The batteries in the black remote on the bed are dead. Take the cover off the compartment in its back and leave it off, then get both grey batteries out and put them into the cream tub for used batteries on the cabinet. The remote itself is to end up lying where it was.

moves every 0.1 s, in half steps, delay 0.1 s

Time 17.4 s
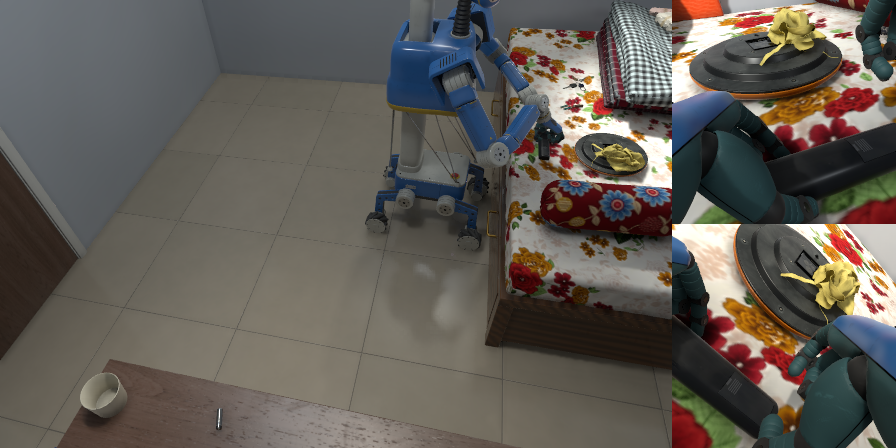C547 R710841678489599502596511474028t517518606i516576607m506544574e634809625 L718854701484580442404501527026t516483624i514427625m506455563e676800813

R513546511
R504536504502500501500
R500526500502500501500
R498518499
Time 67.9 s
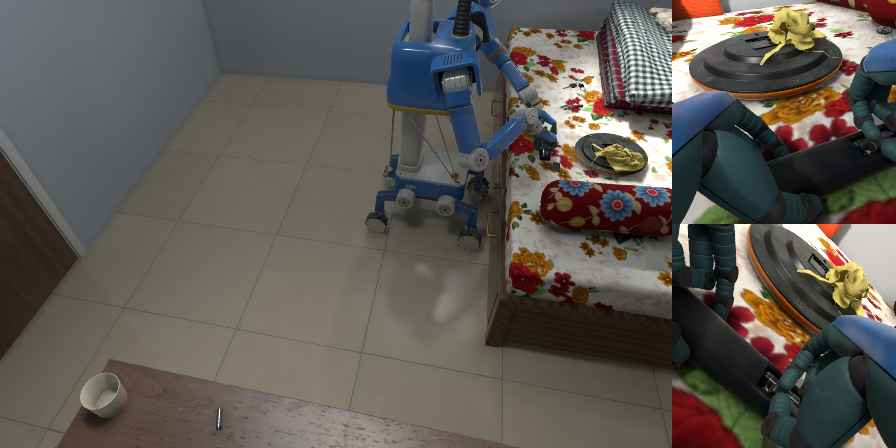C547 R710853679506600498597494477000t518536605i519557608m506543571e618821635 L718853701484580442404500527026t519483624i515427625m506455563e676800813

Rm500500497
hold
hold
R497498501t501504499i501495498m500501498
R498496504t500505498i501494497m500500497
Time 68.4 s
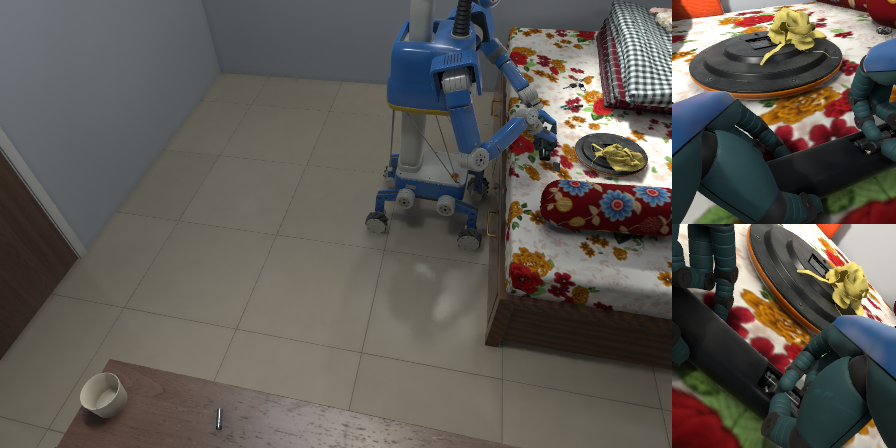C547 R711853679506600498597494477000t518536606i518556608m506544567e618821635 L718854701484580442404500527026t519483624i515427625m506455563e676800813

R499494506m500500497
R499492506m500500497
R498488504t501505498m500501498
R499482502e508494493
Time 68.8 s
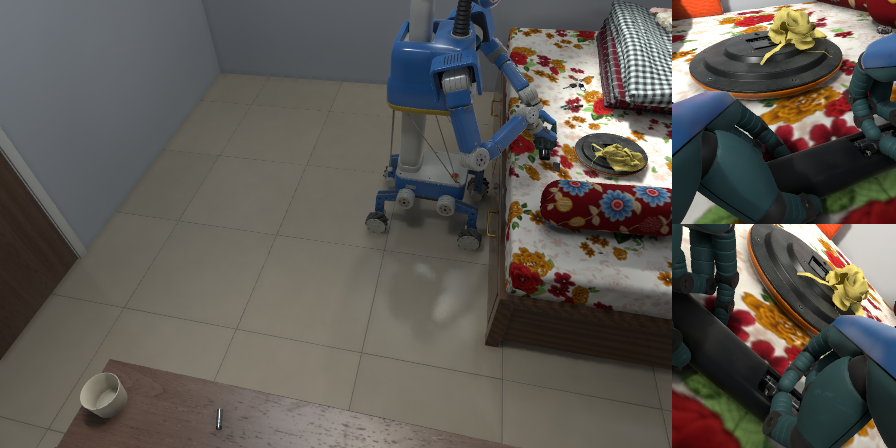C547 R711852680505600498597494477000t517538605i519554607m507544564e619821635 L718854701484580442404500527026t518483624i515427625m506455563e676800814

R500476500t500500501i500498500m500501500
R498470499t500501500i500498500m500500502
R498474499t500502502i500499502m500499511
Ri500499501
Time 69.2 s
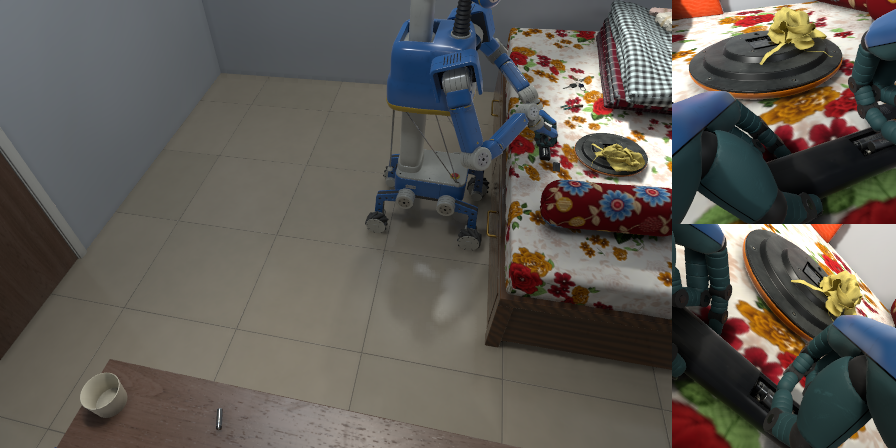C547 R711847680505600498597494477000t518540605i519552607m507544566e621820635 L718853701484580442404500527026t519483624i515427625m506455563e676800813

R498494499t500503501
Rt500501499i500498498
Rt500501498i500497498m500500499
R498500499t500500499i500498499
R498504499501500498500t500497500i499503500m499500500 Lt500473493
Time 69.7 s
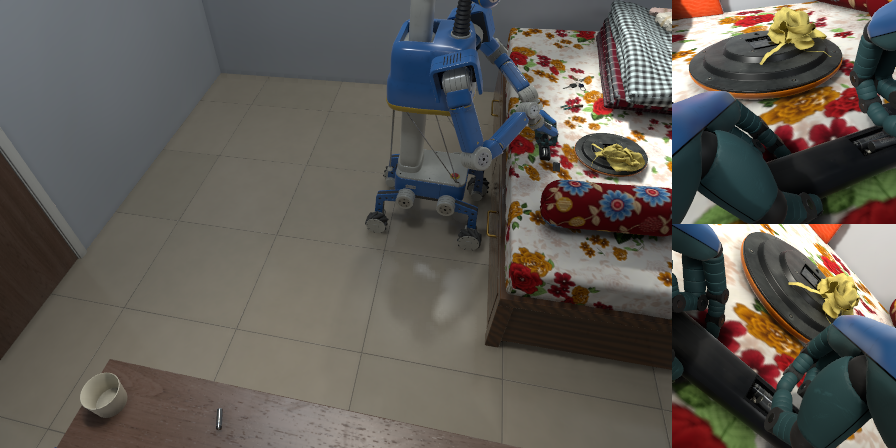C547 R710847680505600498597494477000t517540606i519552608m507543573e621820635 L718853701484580442404500527026t519483624i515427625m506455563e676800813

R498510499499500497500t500494501i499508500
R497514496500500496500t500493501i499508500m500500502
R497512496500500496500t500495500i499506500m500500501
R497508496
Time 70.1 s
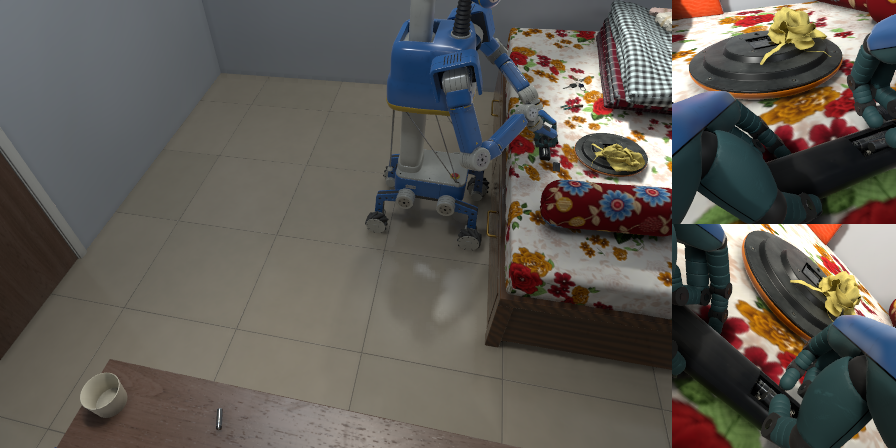C547 R710850680508600498597492477003t517534607i518560608m506543574e618821634 L718854701484580442404500526026t519483624i515427625m506455563e676800813

hold
R498500499
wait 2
R500500500
R500504500498500499500
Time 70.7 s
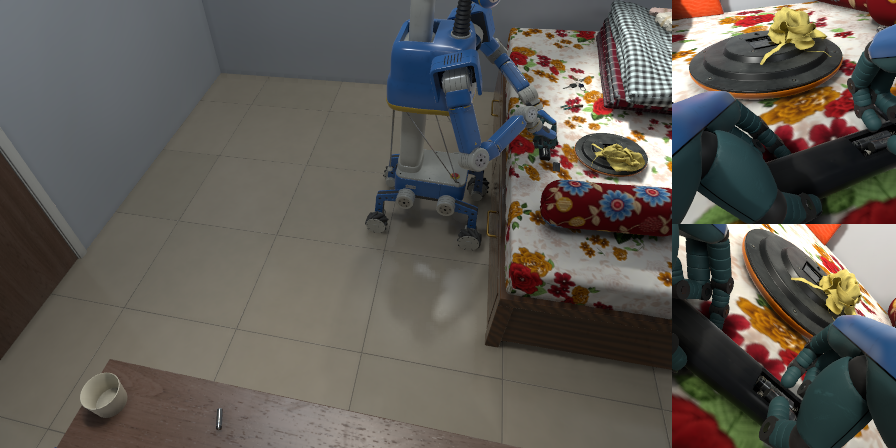C547 R710851679508600498597492477004t517533606i518561608m506543574e618821634 L718854701484580442404500526026t519483624i515427625m506455563e676800813

R500508500
R498510499
R498508499
R498506499
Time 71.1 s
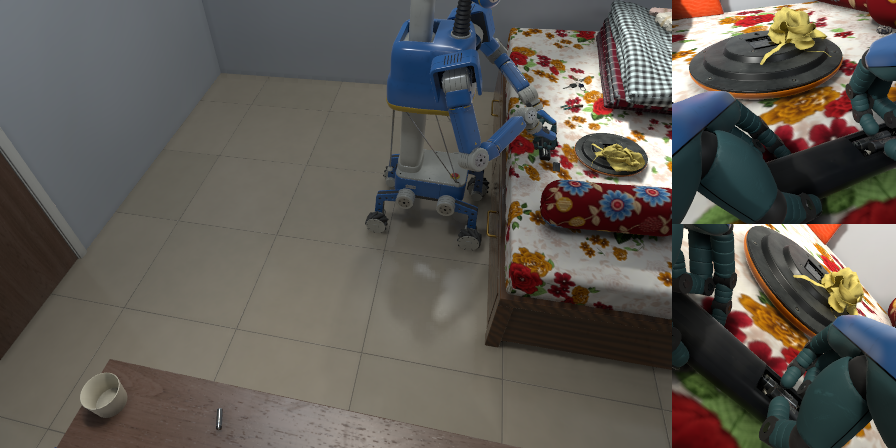C547 R711853679508600498597491477004t517533606i518561608m506543574e618821635 L718854701484580442404500526026t519483624i515427625m506455563e676800813

hold
hold
hold
Rt501504501i501495500
Rt500504501
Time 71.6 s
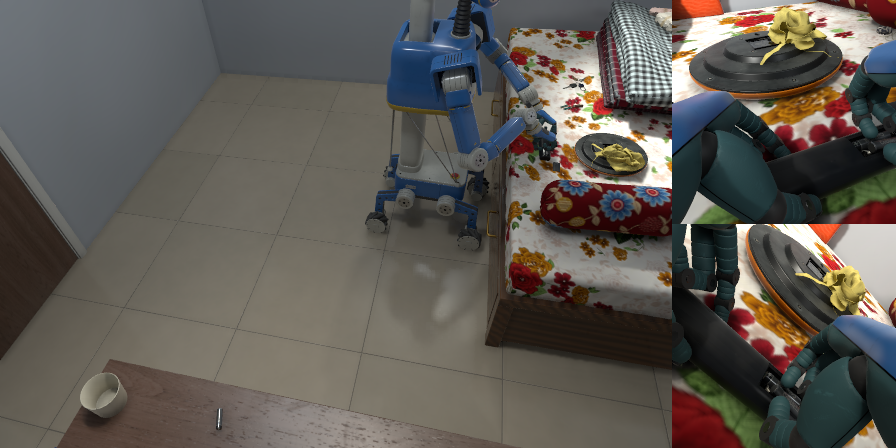C547 R710853679508600498597491477004t517533606i518561608m506543574e617821635 L718853701484580442404500526026t518483624i515427625m506455563e676800813

hold
R500500500t500502500i499500500
Rt500497500i500499499
Rt500499499i500497498m500500499
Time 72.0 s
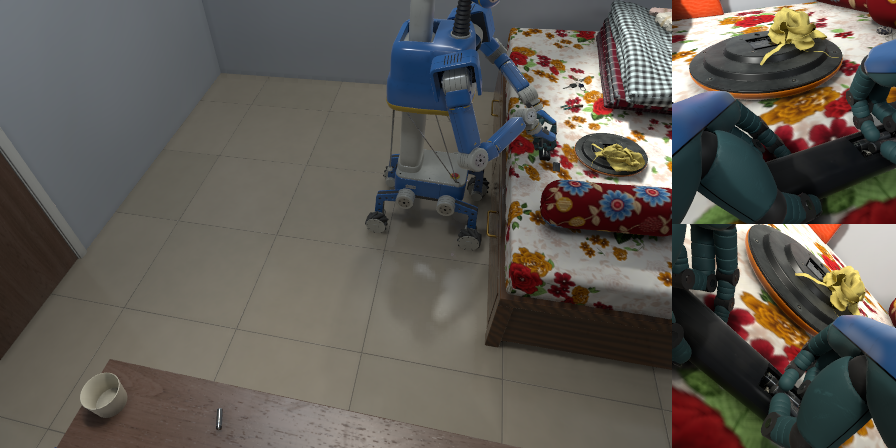C547 R710853679508600498597491477000t517537606i518558608m506543574e617821635 L718853701484580442404500526026t518483624i515427625m506455563e676800813

Rt501500499i501496498m500500497
hold
Rt501502500i501496499m500500497
Rm500500497
Rm500500497
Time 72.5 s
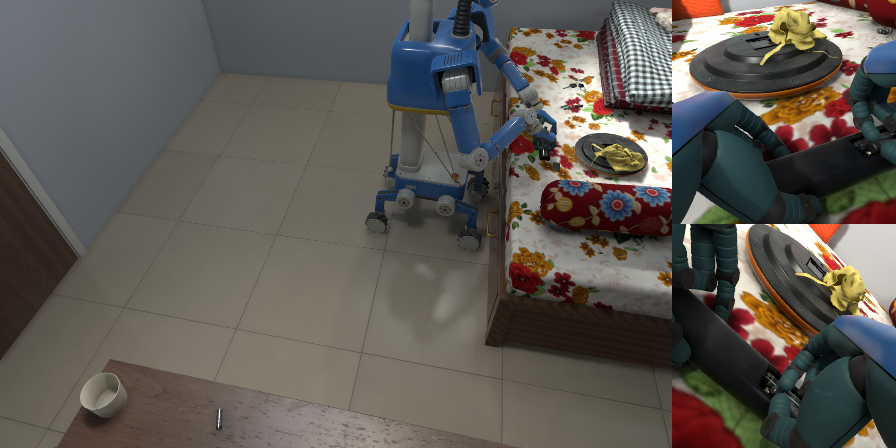C547 R711853679508600498597491477000t518535605i519556608m506544571e617821635 L718854701484580442404500526026t518483624i515427625m506455563e676800813

Rt500503499m500500497
hold
Rm500500497
hold
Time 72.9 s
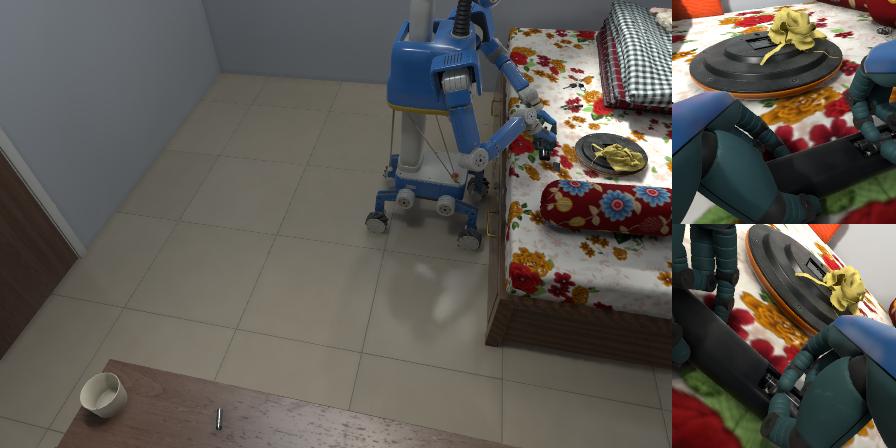C547 R711853679508600498597491477000t518535606i519556608m506544567e617821635 L718854701484580442404500526026t518483624i515427625m506455563e676800813

R499498502 Lt503473493
R498498504m500501498
R498496508
R499496511
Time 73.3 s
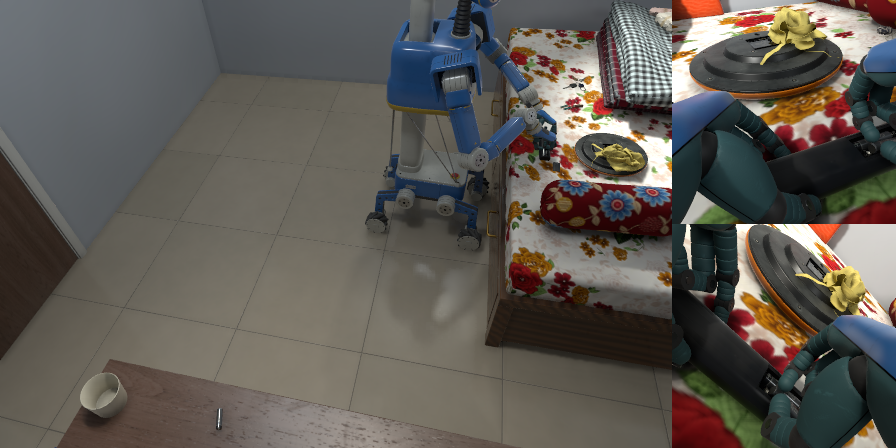C547 R711853680508600497597491477000t517535606i519556608m506544565e618821635 L718854701484580442404500526026t518483624i515427625m506455563e676800813

R501496512501500498500
R502498510
hold
R501498503
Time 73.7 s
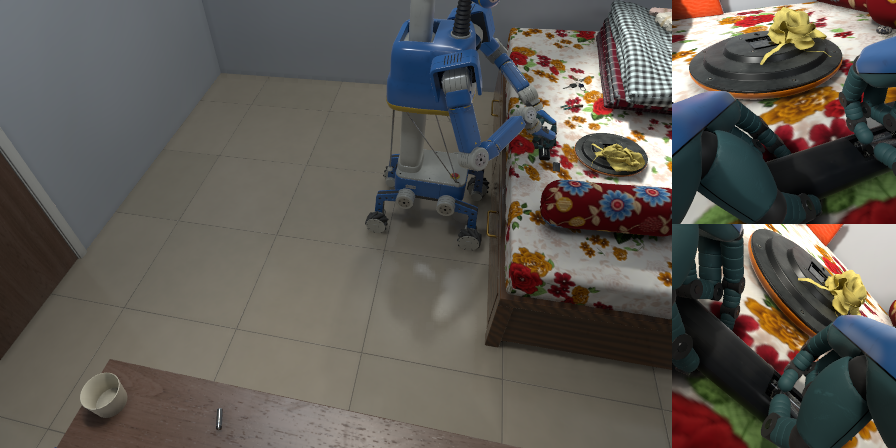C547 R711853682509600498597491477000t517535606i519556608m506545564e618822636 L718854701484580442404500527026t518483624i515427625m506455563e676800813

hold
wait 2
R499496497
R499494497
R499492497t501502499i500497498m500500501
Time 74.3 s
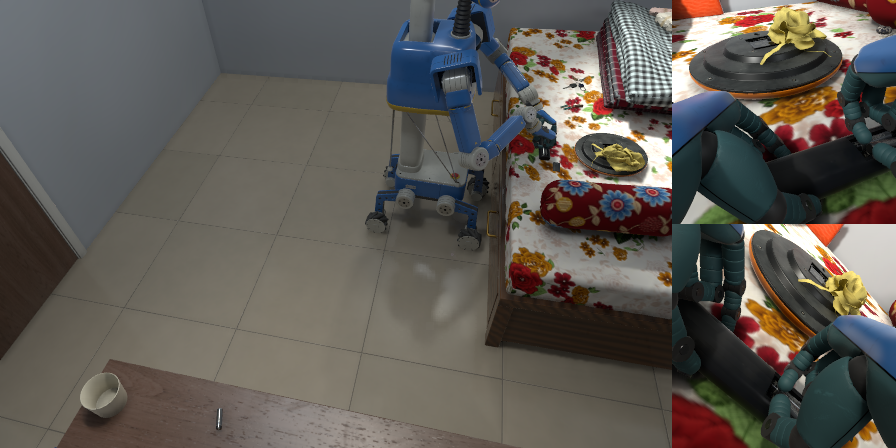C547 R711853682509600498597491477000t517535606i519556608m506545564e618821636 L718854701484580442404500527026t519483624i515427625m506455563e676800813

R499492497
R498490499t501503499i500496498
R498490499m500500501
R497490501t500502499
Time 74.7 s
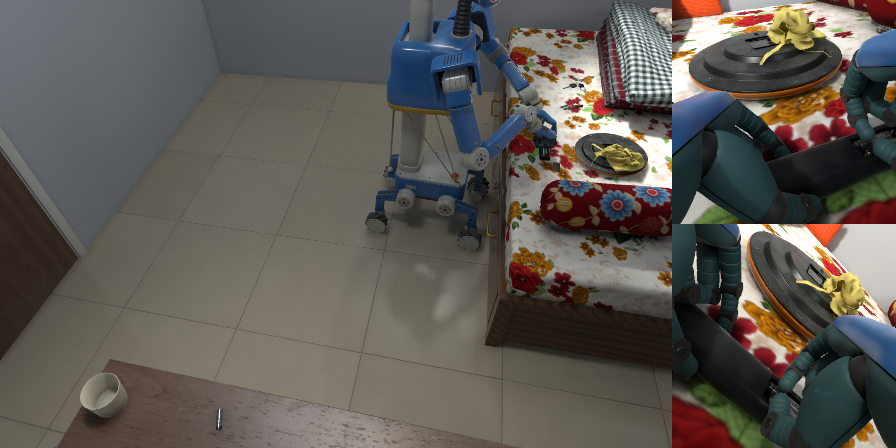C547 R711851682509600498597491477000t518537605i519553607m506544565e619821636 L718853701484580442404500527026t519483624i515427625m506455563e676800813

R499490502i500499500
R500492504t499503501i500498501m500499509
R500494504
Rt500503501
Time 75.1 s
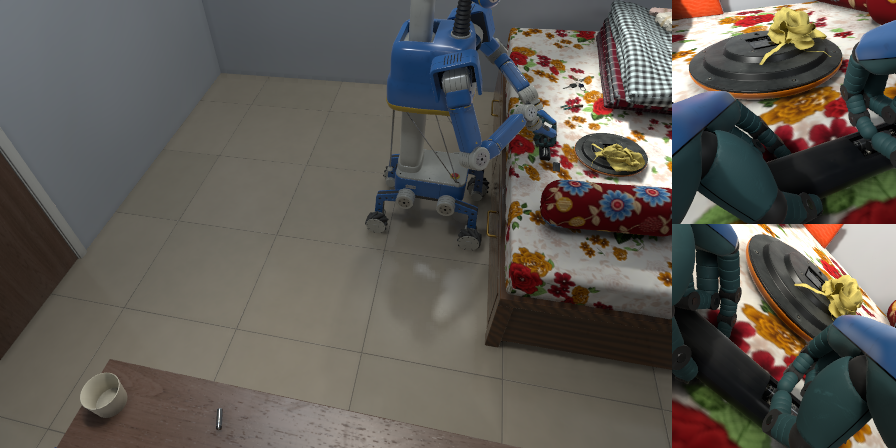C547 R711850682509600498597491477000t518539606i519552608m506543572e619821637 L718854701484580442404500527026t519483624i515427625m506455563e676800813

Rt500504500i500499500
R498498499t500499500i500500499
R497500496501500503500t500497500i500502500
R496500494t500494500i499506500
R496500494501500503500t500494500i499508500
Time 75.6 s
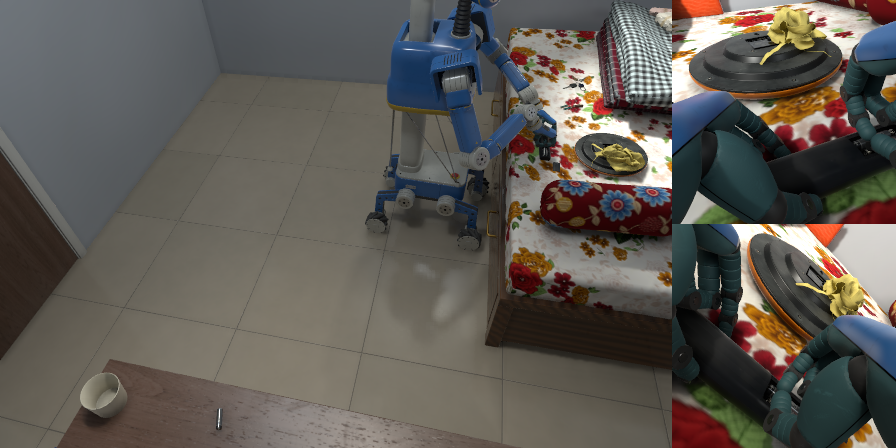C547 R711851682508600498597492477000t518537606i519554608m506543574e619821636 L718854701484580442404500527026t519483624i515427625m506455563e676800813

R496500494501500503500
R497500496501500503500
hold
hold
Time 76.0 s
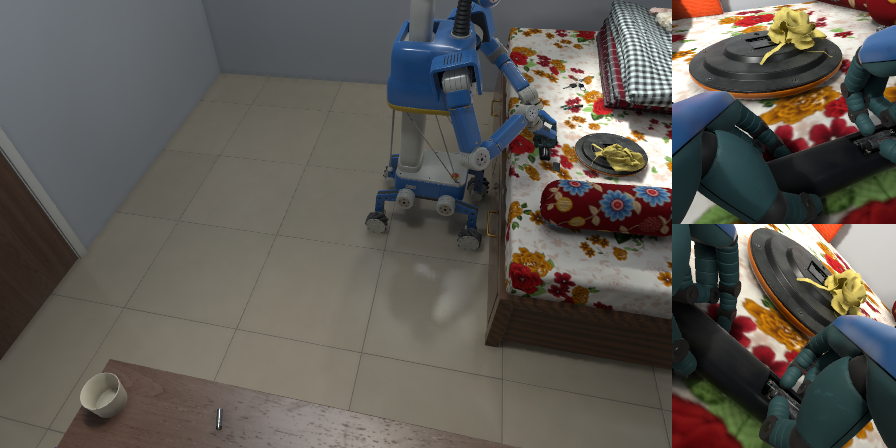C547 R711851681506600499597494477004t517533606i518561608m506543574e619821636 L718854701484580442404500527026t519483624i515427625m506455563e676800813

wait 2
R499508497
R500518496
R498516495
hold
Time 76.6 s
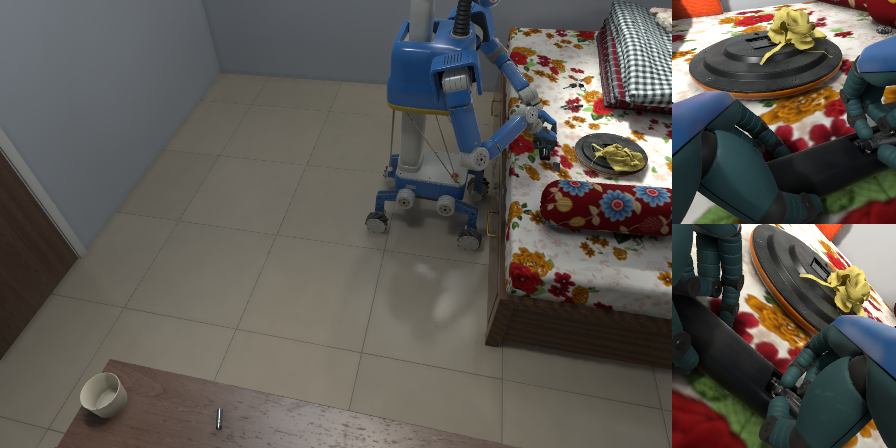C547 R711853681506600499597494477004t518534606i518561608m506543574e618821636 L718853701484580442404500527026t519483624i515427625m506455563e676800813

hold
hold
Rt500504501i501495500
hold
Ri500495500
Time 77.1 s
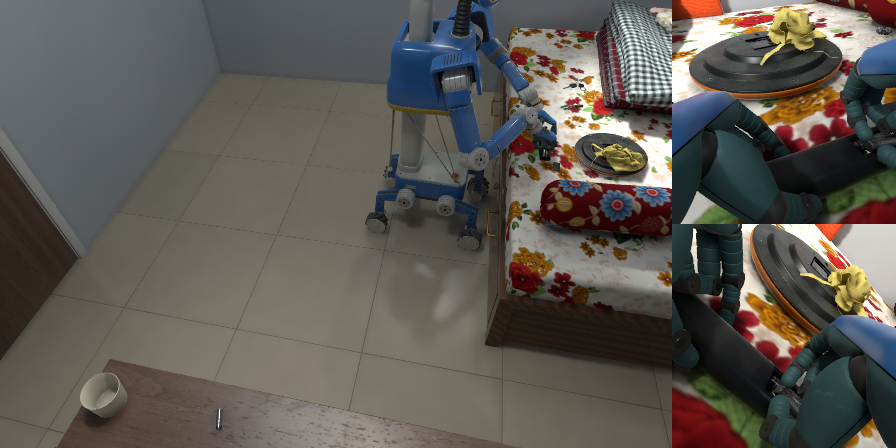C547 R711854681506600499597494477002t518534606i518560608m506543574e618821636 L718853701484580442404500526026t519483624i515427625m506455563e676800813

Ri500500499
R498502499t500498500i500498499
Rt500500499i501496498m500500498
Rt501501498i501495497m500500497
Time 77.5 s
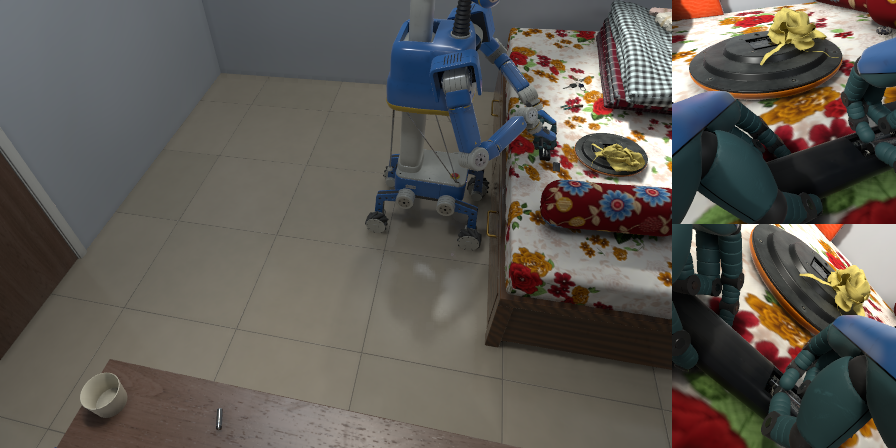C547 R711853681506600499597494477000t518537606i518558608m506543574e618821636 L718854701484580442404500526026t519483624i515427625m506455563e676800813

Ri501495498m500500497
Rt500503499m500500497
Rm500500497
Rm500500497
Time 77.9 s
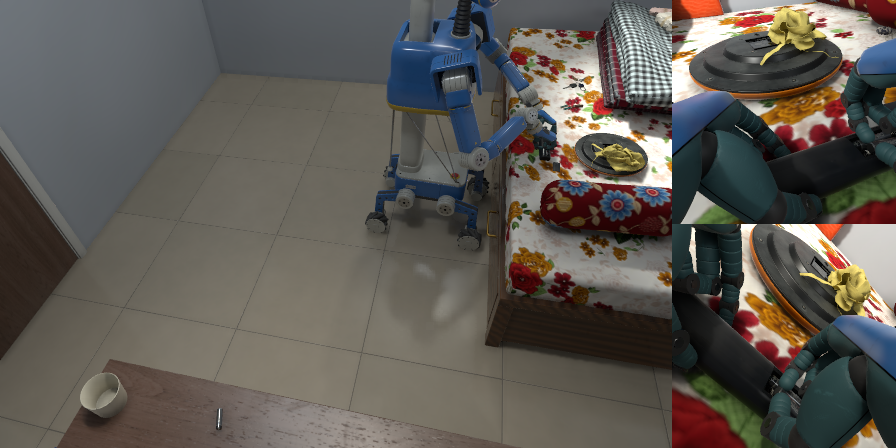C547 R711854681506600499597494477000t518536605i519557608m506544570e618821636 L718854701484580442404500526026t519483624i515427625m506455563e676800813

hold
Rm500500497
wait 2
R497498501m500500497
R497496501
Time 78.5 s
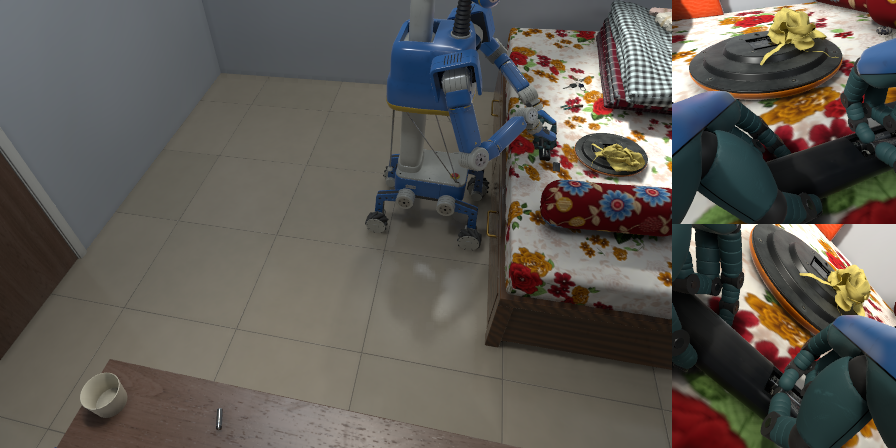C547 R711854681506600499597494477000t518536605i519557608m506544566e618821636 L718854701484580442404500527026t519483624i515427625m506455563e676800813

hold
R498494499m500501499
R498492499
R498490499
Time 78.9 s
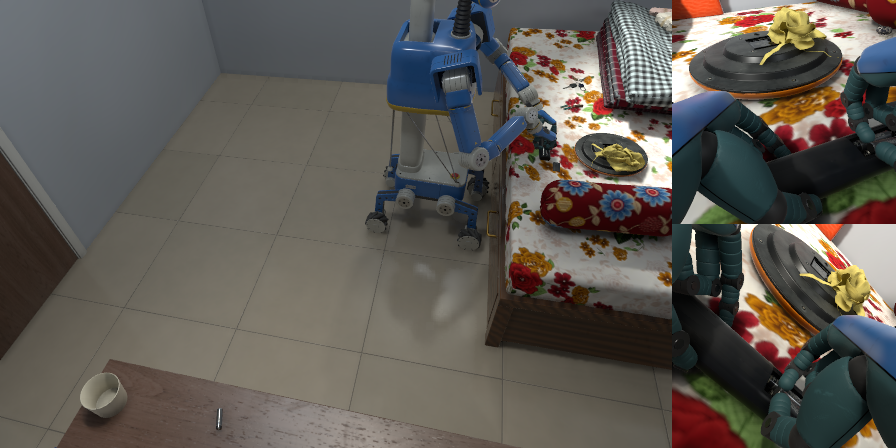C547 R711853681506600499597494477000t518536606i519557608m506544563e619821636 L718854701484580442404500527026t519483624i515427625m506455563e676800813

R498488499
R498484499
R500482500
R500480500
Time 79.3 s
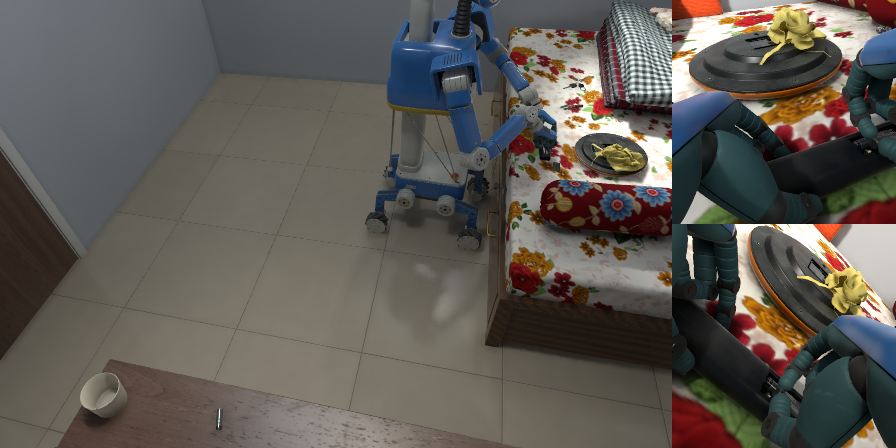C547 R711851681506600499597494477000t518536606i519557608m506545563e619821636 L718854701484580442404500527026t519483624i515427625m506455563e676800813

R498480499
R498478499
R498478499
R500478500 Lt500473493
